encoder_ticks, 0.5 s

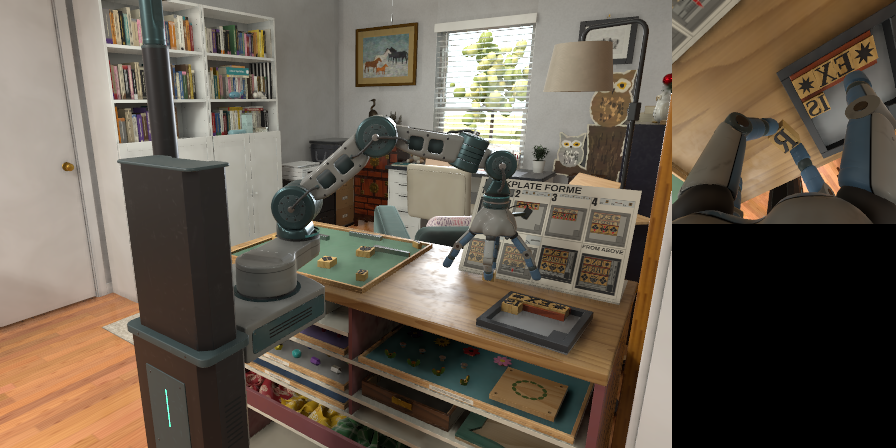R joints -14 77 42 68 0 71 105, 434 -393 93, 0 0 -100, -98 -19 0, 29, tips 0 -23 158, 105 0 152, 0 25 158, -104 0 152. Torso joints 593. Base. Camera -655 -725 500, 78 57 -26, 59 -81 -1
1893,2930,2522,2822,2043,2851,3248,29,0,-23,158,105,0,152,0,25,158,-104,0,152,593,0,0,2048

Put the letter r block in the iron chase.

2070,2826,2631,2703,2051,2858,3341,15,0,-17,156,104,0,152,0,14,154,-104,0,152,593,0,0,2048
